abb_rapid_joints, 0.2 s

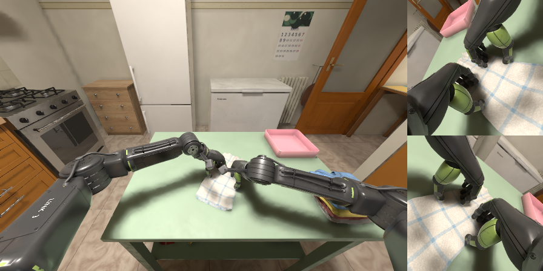R joints 69 45 -80 120 38 -79 77, 472 -123 816, 2 7 -100, 100 2 2, 39, tips 16 20 125, 21 74 126, 4 74 125, -13 75 121, -28 77 109. L joints 76 21 -84 87 76 -53 8, 511 -43 815, -5 -4 -100, -53 85 0, 41, tips 15 -19 124, 21 -74 125, 4 -75 125, -13 -75 121, -28 -77 109. Torso joints 325. Base. Camera 109 1 1310, 81 2 -58, 2 -100 0
T_ROB_R: MoveAbsJ [68.6,44.9,-80.1,120.4,38.5,-78.6,76.7], vmax, fine, tool0;
T_ROB_R: g_MoveTo 39.4;
T_ROB_R: Set_thumb [16.1,19.7,124.5];
T_ROB_R: Set_index [21.2,74.4,125.6];
T_ROB_R: Set_middle [4.0,73.8,125.5];
T_ROB_R: Set_ring [-12.5,75.0,121.4];
T_ROB_R: Set_little [-27.7,76.7,108.9];
T_ROB_L: MoveAbsJ [76.1,21.4,-83.8,86.6,75.7,-52.9,8.0], vmax, fine, tool0;
T_ROB_L: g_MoveTo 40.6;
T_ROB_L: Set_thumb [15.4,-18.6,124.0];
T_ROB_L: Set_index [21.2,-74.1,125.4];
T_ROB_L: Set_middle [4.2,-74.5,124.9];
T_ROB_L: Set_ring [-12.6,-75.1,121.2];
T_ROB_L: Set_little [-27.9,-77.1,109.4];
Set_torso [324.6];
Set_base [0.0,0.0,0.0];

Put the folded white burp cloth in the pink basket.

T_ROB_R: MoveAbsJ [68.4,44.8,-80.2,119.5,39.3,-78.2,76.2], vmax, fine, tool0;
T_ROB_R: g_MoveTo 39.7;
T_ROB_R: Set_thumb [17.1,19.6,123.5];
T_ROB_R: Set_index [21.2,74.3,125.6];
T_ROB_R: Set_middle [4.0,74.8,125.4];
T_ROB_R: Set_ring [-12.6,74.9,121.4];
T_ROB_R: Set_little [-27.6,77.1,108.9];
T_ROB_L: MoveAbsJ [76.0,21.1,-84.0,85.9,76.1,-53.3,7.6], vmax, fine, tool0;
T_ROB_L: g_MoveTo 40.5;
T_ROB_L: Set_thumb [15.3,-19.6,124.3];
T_ROB_L: Set_index [21.1,-73.5,125.0];
T_ROB_L: Set_middle [4.0,-75.9,125.3];
T_ROB_L: Set_ring [-12.6,-74.9,121.2];
T_ROB_L: Set_little [-27.8,-77.0,109.4];
Set_base [0.0,0.1,0.0];
